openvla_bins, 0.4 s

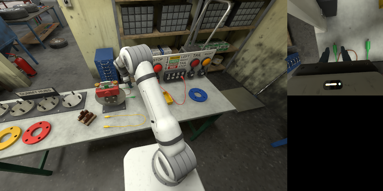R -111 -90 903, 25 59 76, 19 74 -64, 38. Base. Head -10 49. Camera 654, 0 -66 -75

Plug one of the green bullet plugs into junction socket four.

128 136 139 128 126 126 87 128 128 128 128 128
